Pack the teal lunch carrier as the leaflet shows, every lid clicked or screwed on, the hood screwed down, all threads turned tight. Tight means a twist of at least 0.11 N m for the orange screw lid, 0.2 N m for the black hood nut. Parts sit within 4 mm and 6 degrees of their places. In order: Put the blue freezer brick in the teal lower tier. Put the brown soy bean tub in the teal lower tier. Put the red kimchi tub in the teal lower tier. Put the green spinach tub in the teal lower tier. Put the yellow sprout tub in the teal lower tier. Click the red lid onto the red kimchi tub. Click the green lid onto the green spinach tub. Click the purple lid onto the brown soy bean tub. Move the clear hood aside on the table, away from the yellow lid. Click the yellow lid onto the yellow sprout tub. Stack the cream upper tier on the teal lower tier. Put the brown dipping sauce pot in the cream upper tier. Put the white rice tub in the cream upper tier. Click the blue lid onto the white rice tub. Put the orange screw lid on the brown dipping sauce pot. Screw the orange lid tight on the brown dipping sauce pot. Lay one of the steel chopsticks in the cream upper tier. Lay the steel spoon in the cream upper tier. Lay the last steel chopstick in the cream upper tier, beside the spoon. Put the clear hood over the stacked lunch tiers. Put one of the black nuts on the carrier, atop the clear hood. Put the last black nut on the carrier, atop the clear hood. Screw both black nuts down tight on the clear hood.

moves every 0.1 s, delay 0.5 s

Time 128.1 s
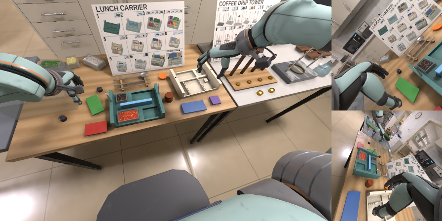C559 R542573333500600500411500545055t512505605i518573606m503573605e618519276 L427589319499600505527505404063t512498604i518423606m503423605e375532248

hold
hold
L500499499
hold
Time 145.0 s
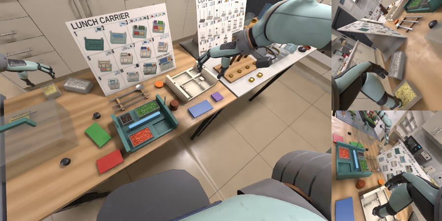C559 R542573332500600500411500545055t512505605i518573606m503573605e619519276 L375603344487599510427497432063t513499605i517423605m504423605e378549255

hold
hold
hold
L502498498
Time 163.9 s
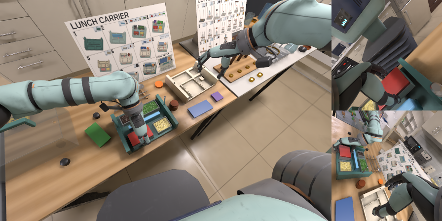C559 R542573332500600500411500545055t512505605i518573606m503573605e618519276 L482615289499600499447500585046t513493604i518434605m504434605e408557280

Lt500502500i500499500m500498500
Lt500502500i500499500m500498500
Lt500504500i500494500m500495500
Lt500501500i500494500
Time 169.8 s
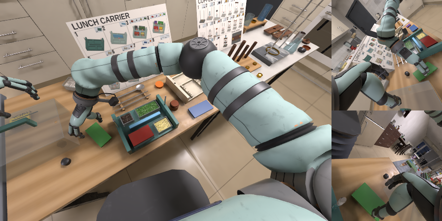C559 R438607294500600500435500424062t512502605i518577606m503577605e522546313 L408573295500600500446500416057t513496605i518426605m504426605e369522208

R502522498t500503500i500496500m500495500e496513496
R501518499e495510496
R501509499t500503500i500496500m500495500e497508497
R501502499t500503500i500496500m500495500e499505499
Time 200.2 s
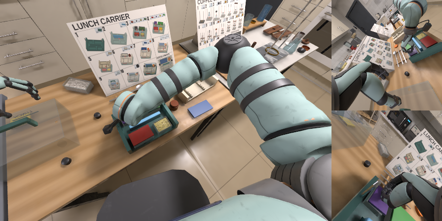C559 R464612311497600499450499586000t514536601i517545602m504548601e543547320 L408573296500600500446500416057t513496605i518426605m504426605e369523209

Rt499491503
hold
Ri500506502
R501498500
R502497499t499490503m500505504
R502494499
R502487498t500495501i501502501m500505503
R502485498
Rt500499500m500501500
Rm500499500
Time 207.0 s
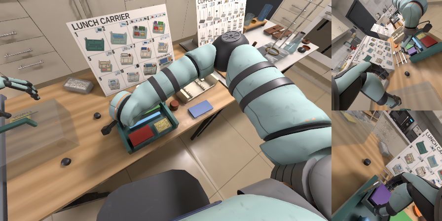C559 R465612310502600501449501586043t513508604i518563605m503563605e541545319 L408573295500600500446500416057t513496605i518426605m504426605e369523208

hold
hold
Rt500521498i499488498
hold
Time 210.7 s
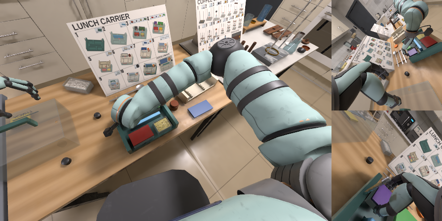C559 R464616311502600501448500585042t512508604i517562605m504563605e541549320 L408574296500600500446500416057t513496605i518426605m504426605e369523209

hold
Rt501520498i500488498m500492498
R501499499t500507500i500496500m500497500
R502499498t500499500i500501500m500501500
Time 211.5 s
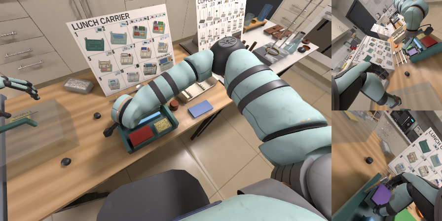C559 R464616310502600500448501585042t512508605i517562605m504563606e541548319 L408573295500600500446500416057t513496605i518426605m504426605e369523208

Rt500499500i500506500m500507499
Rt500502500i500506500
Ri500502500m499502499
R501497500 L501499499500499500500t500497500i500503500m500503500
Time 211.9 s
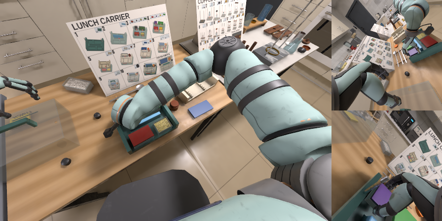C559 R465615310502600501448500586047t512506605i518565605m504566606e541548319 L408573295500600500446500416057t513496605i518426605m504426605e369523208

R502490500m500499500 L498499498500496500500t500492500i500508500m500508500
R505482500500499500500t500501500 L495500497500492500500t500488500i500511500m500512500
R516477503500497500500 L492501496500487500500t500497500i500502500m500501500
R527475508500495500500 L490502494500484500500t500489499i500507499m500503499
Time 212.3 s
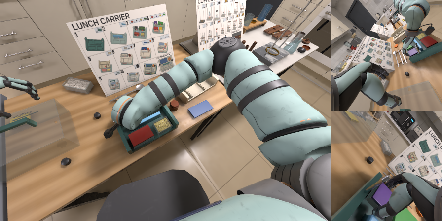C559 R465616309502600500448501585055t512504605i518572605m504572605e541548319 L408573295500600500446500416057t513496605i518426605m504426605e369523208

R537477511500493500500 L490503494500482501500t500498500i500503500m500503500
R543478512500491500500 L490503495500482501500t500499500i500501500m500502500
R545478513500491500500 L489502495500482500500t500492498i500506499m500504499
R546479513500491500500 L489502494500482500500t500499500i500501500m500502500
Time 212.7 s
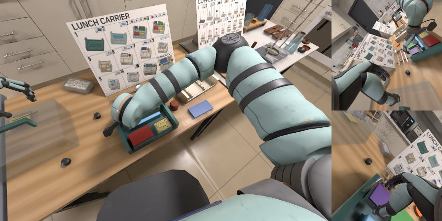C559 R466612310502600500447501585054t513506605i518572605m504572605e543546319 L407574295501600500451500413043t513489605i518433605m504433606e370522206

R545479513499491500500 L489502494500482501500t500493499i500505499m500503499
R545478513499491500500e557480474 L489502494500482501500t500503501i500498501m500500501
R546478514500491500500 L489502495500482500500
R546478514500490499500 L489503495500482500500
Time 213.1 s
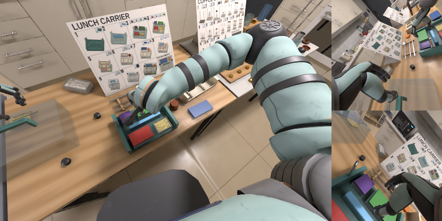C559 R480602314501600501439500579053t513506605i518572605m504572605e562538320 L401576293500600500476500403034t513484604i518438605m504437605e370521202

R545478514499490499500 L488503494500482501500t500502500i500499500
R545478514499491500500 L488502494500482501500
R545478514500491500500 L488502495499482500500
R545478513500491500500 L489502495499482500500
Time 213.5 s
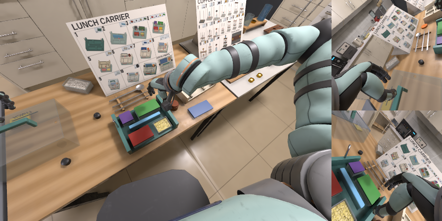C559 R500593320500600501429500570053t513506605i518572605m504572605e589531311 L396577291500600500504500400026t513479604i518441605m504439605e371520198

R541480512499492500500 L491502495500486501500
R536482511499493500500 L493501496500490501500
R528486509500494500500 L496500498500494500500
R519491506500496500500
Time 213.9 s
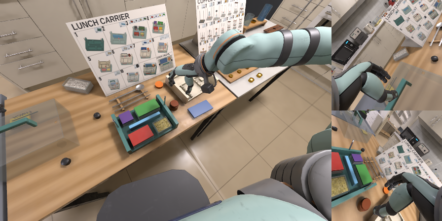C559 R519584326501600500419500559053t513506605i518572605m504572605e608525294 L390579289500600501531501405031t513482604i518439606m504438606e371520198

R510495502
R503497500
hold
hold
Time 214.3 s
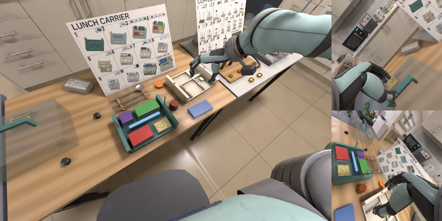C559 R537575331500600500412500548053t513506605i518572605m504572605e618522279 L386580287500600500551500414032t513483604i518439605m504438606e371520199

hold
hold
L500499498
R500499499 L499499498
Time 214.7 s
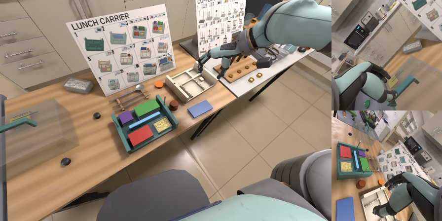C559 R542573332500600500411500545053t513506605i518572605m504572605e619521276 L385580287500600500553500415032t513483604i518439605m504438606e371520199

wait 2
R500499499
hold
L501502499
L501507498
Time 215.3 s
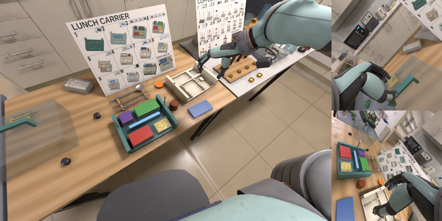C559 R542573332500600500411500545053t513506605i518572605m504572605e619521276 L385581287500600500553500415032t513483604i518439605m504438606e371520198

L500512498
L500515498
L500516498t500495500i500506500m500506500
L500513499
L501509499t500495500i500506500m500506500
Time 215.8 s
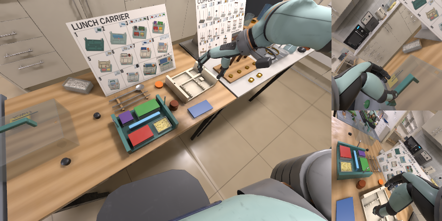C559 R542573332500600500411500545053t513506605i518572605m504572605e619522277 L385582287500600500553500415032t513483604i518439605m504438606e371520199

Lt500496500i500506500m500506500
Lt500496500i500506500m500506500
Lt500496500i500506500m500506500
Lt500496500i500503499m500502499
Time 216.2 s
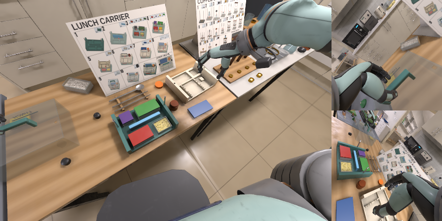C559 R542573332500600500411500545053t513506605i518572605m504572605e619522277 L385589287500600500553500415027t513481604i518441606m504441606e370521200

L500499499t500499500m500502499
Lt501490497i499508497m500505498
Lt502480493i499514495m500508497
Lt503474489i499518493m500510496
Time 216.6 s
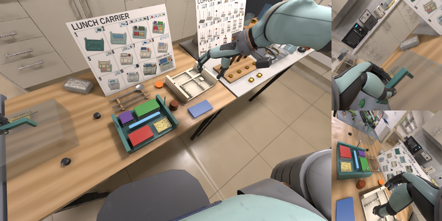C559 R542573332500600500411500545053t513506605i518572605m504572605e619522277 L385591287500600500553500415015t513476604i518448606m504448606e370522201

L500493499
L500484499t503474489i498517493m501510496
L502478498500503500500m501510495
L505476496500509500500
L507482493500515500500
L508490492500518500500
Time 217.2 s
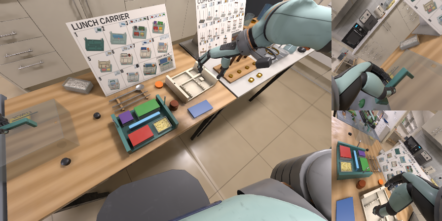C559 R542573332500600500411500545053t513506605i518572605m504572605e619522277 L385591287500600500553500415011t513474604i519451605m503450605e370522201

L508495493500519500500
L508496493500519500500
L508496493500518500500e503501490
L508496493500518500500
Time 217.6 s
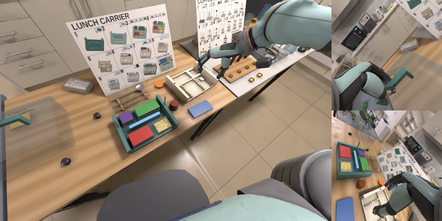C559 R542573332500600500411500545053t513506605i518572605m504572605e619521276 L386583286500600500547500412010t513473604i517451606m504451605e372520197

L508497493500519499500
L508497492500519499500
L508496493500519500500
L507496493500519500500
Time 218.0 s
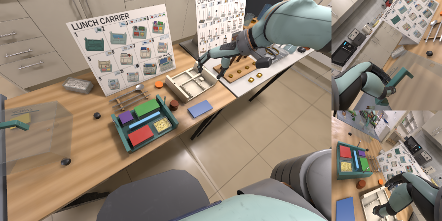C559 R542573332500600500411500545053t513506605i518572605m504572605e619522277 L389581283500600500520500402010t514473604i517451606m504451605e374517191

L507497493500519500500
L508497493500519500500t501474489i499518492m500509496
L508496493500519500500
L508496493500519500500
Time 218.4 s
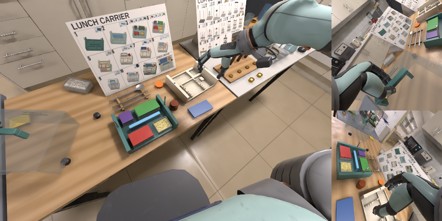C559 R542573332500600500411500545053t513506605i518572605m504572605e619521276 L393580280500600500492500400010t514473604i517451606m504451605e376517187

L508496494500519500500
L507497493500519500500
L507497493500519500500
L508496493500519500500
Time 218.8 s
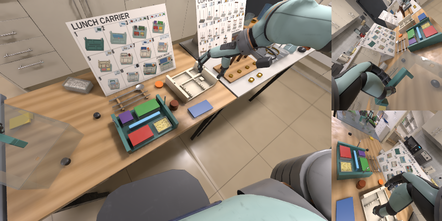C559 R542573332500600500411500545053t513506605i518572605m504572605e619521276 L396579277500600500464500407010t513473604i516451605m503451605e376517186

L508496493499519500500
L509497493499519500500
L509497492500519500500
L509498492500519500500
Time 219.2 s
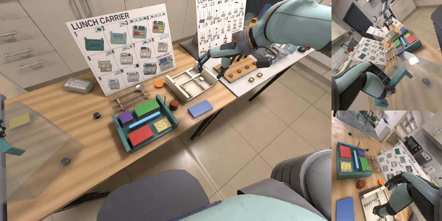C559 R542573332500600500411500545053t513506605i518572605m504572605e619521276 L399579275500600500438500421010t513473604i515451605m503451605e375519187

L507507494500515500500
L504520496500508500500t501474489i502519492
L502524497500503500500
L501518498
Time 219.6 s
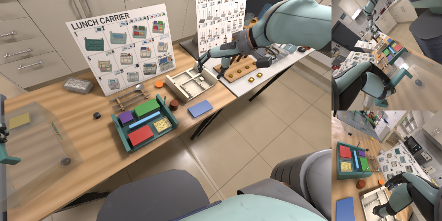C559 R542573332500600500411500545053t513506605i518572605m504572605e619521276 L403578272500600500418500443010t513473604i515451605m503451605e374519190

L501511499
L500507499
L500504499t502474489i500517492
hold
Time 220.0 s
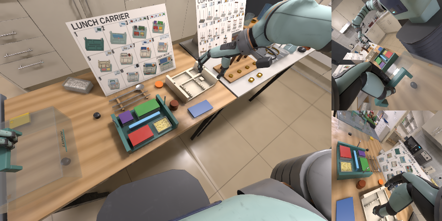C559 R542573332500600500411500545053t513506605i518572605m504572605e619521276 L405583269500600500408500462010t513473604i515451605m503451605e372520193

hold
L501498499
hold
hold
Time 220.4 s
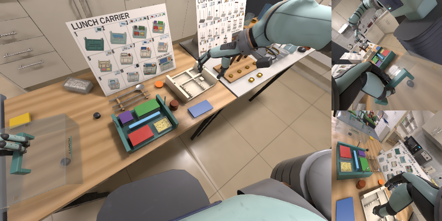C559 R542573332500600500411500545053t513506605i518572605m504572605e619521276 L406590269500600500407500463010t511473604i517451606m503450606e371521195

L500499499t501486496i499508497m501505498
Lt501500500i500500501m500501500
Lt500501500i500499500m500499500
Lt500501500i500499500m500498500
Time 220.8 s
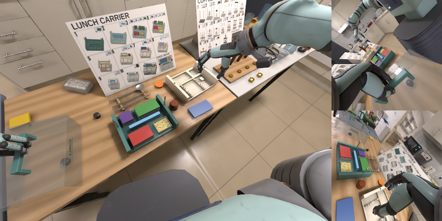C559 R542573332500600500411500545053t513506605i518572605m504572605e619521276 L406590269500600500407500462010t511474604i518452605m503450606e371521196

Lt500501499i500498499m500498499
Lt500502499i500497499m500497499
Lt501508499i500490499m500492499
L501498499t501506500i500492500m500493500
Lt501503500
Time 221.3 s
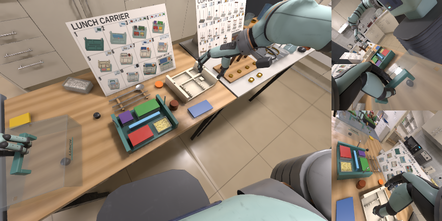C559 R542573332500600500411500545053t513506605i518572605m504572605e619521276 L405590269500600500407500462014t511476605i518450606m503449606e371521196

hold
hold
Lt501499501
hold
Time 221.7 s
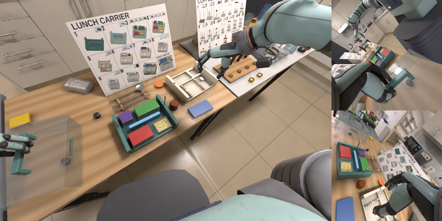C559 R542573332500600500411500545053t513506605i518572605m504572605e619521276 L406590269500600500407500462024t512480604i518444605m503443605e371521196

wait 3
L500491500
L498483503500499500500t500502500i500497500m500498500
L494483512500494500500t500508500i500492500m500492500
L489487521500489500500t500513500i500487500m500487500
R500499499 L485492528500486500500t500515500i500486500m500485500
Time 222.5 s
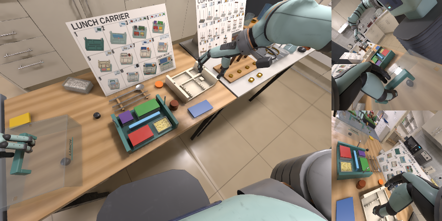C559 R542573332500600500411500545053t513506605i518572605m504572605e619521276 L406590269500600500407500462028t513481605i518441605m503440605e371521196

L483496531500484500500i500490500
L483498532501483501500
L483498532501482501500
L483497532501482500500
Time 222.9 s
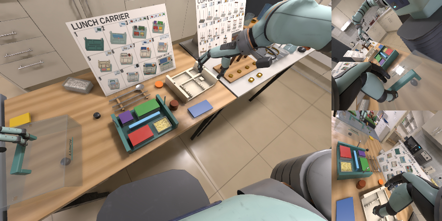C559 R542573332500600500411500545053t513506605i518572605m504572605e619521277 L404585273500600500410500457037t513485605i518435605m503435605e371521196

L483497533501482500500e497503522
L483497533501482501500e498501523
L483497532501483501500e499501523
L483498532501483501500
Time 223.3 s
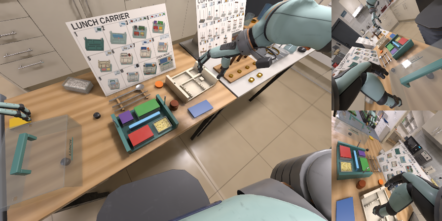C559 R542573332500600500411500545053t513506605i518572605m504572605e619521276 L396584287500600499423500436062t513498605i518423605m503423605e369523203

L483497533501482501500
L482497533501482501500
L483498532501483501500
L484502529501484501500
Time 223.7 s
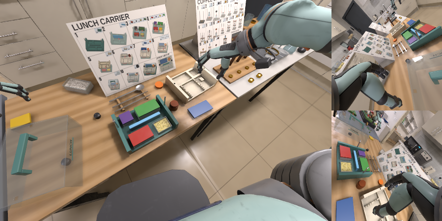C559 R542574333500600500411500545053t513506605i518572605m504572605e619522277 L389583303501600499443500418063t513498605i518423605m503423605e368524213

L487506524501487501500
L492511515501492501500
L496514506
L498509500500499501500
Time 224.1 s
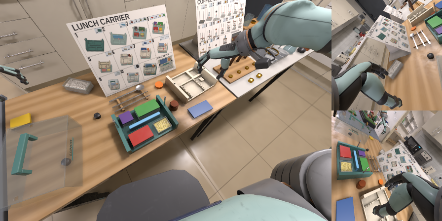C559 R542574332500600500411500545053t513506605i518572605m504572605e619522277 L381583318501600499467500406063t513498605i518423605m503423605e368526223

hold
L501499499
L501499499
B500499501
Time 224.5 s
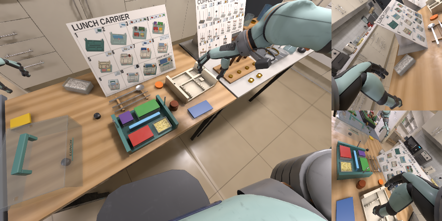C559 R542574332500600500411500545053t513506605i518572605m504572605e619522276 L376587327501600500482500402063t513498605i518423605m503423605e370528232

B497493510
B492483527
B487472543
B484464554
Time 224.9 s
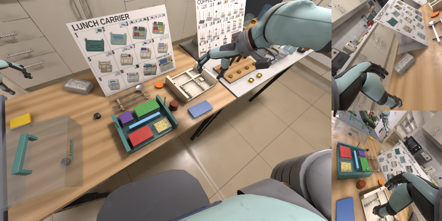C559 R542574332500600500411500545053t513506605i518572605m504572605e619522276 L376589327500600500482500402063t513498605i518423605m503423605e370529233

B484461559
B485464555
B487470546
B491480531
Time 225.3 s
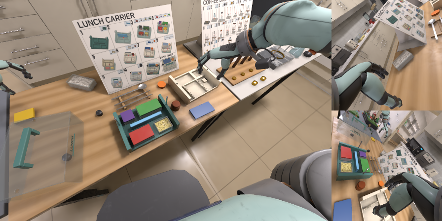C559 R543574332501600500411500545053t513506605i518572605m504572605e621521274 L377590327500600499482499402063t513498605i518423605m503423605e370529235

hold
hold
hold
hold
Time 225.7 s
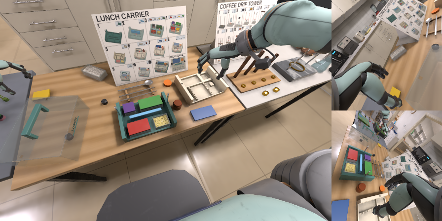C559 R542574333500600500411500545053t513506605i518572605m504572605e617522276 L376588327500600500483500402063t513498605i518423605m503423605e367529236

hold
hold
hold
hold
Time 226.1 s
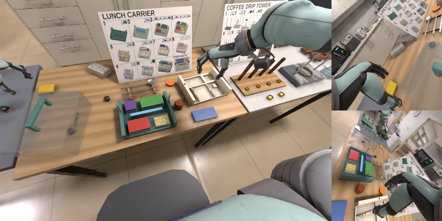C559 R542574333500600500411500545053t513506605i518572605m504572605e619522277 L376589327500600499483499402063t513498605i518423605m503423605e370529233

L499500500
L497503504500497500500
L494506509500494500500
L490512515500491500500
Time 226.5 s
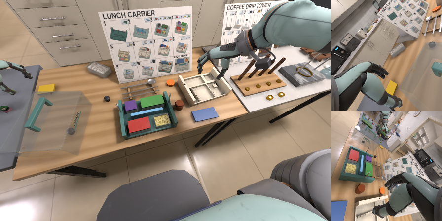C559 R542574332500600500411500545053t513506605i518572605m504572605e619522276 L376589327500600500482500402063t513498605i518423605m503423605e369529233

L486518522501487500500
L482522527501484500500
L481524529501483501500
L482522527501483501500
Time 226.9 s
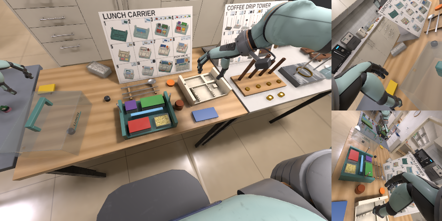C559 R542574332500600500411500545053t513506605i518572605m504572605e619522277 L375590329500600499485499401063t513498605i518423605m503423605e370529234

L484519524501485501500
L488514518501489501500
L492509512501493501500
L496504505501496501500
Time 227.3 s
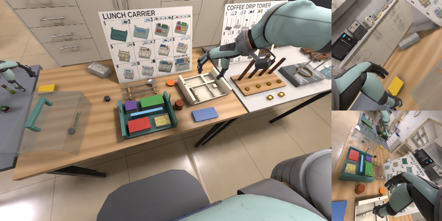C559 R542574332500600500411500545053t513506605i518572605m504572605e619522276 L368599339501600499506499400063t513498605i518423605m503423605e372534244

hold
L500498499
L500498499
hold
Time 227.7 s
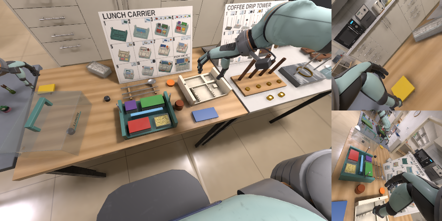C559 R542574332500600500411500545053t513506605i518572605m504572605e619521276 L362607349501600500525499403063t513498605i518423605m503423605e379541256

hold
L502508499
L503517499
L502521499e506512508
L501523498t500499500i500503500m500503500
L501521498500501501500t500497500i500505500m500505500
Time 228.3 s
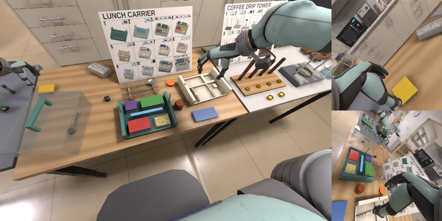C559 R542574332500600500411500545053t513506605i518572605m504572605e619522276 L361608350500600500527500404063t513498605i518423605m503423605e380542258

L500517498i500505500
L501510498500500500500t500497500i500505500m500505500
Lt500497500i500505500m500505500
Lt500497500i500505500m500505500
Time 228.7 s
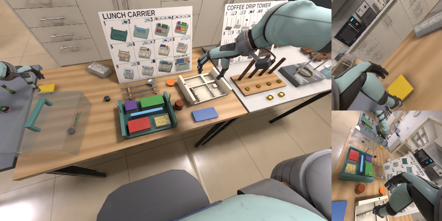C559 R542574332500600500411500545053t513506605i518572605m504572605e619522276 L362615350500600500527500404063t513498605i518423605m503423605e381546259

Lt500497500i500505500m500505500
Lt500501500i499500500m500505500
Lt500497500i500502500m500501500
Lt500488499i500506499m500502499
